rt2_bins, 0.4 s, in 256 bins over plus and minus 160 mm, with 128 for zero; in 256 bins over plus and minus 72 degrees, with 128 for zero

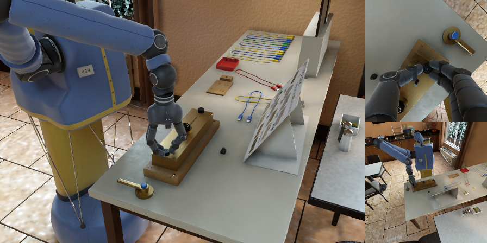R 684 -124 107, 0 0 -100, -66 -75 0, 13, tips 0 -19 177, 15 17 178, -15 18 177. Base. Camera 1393 -814 816, -58 63 -52, 74 67 -1

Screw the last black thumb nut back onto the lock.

0 128 127 128 128 127 54 254 128 128 128 128 128 128 128 128 128 128 128 128
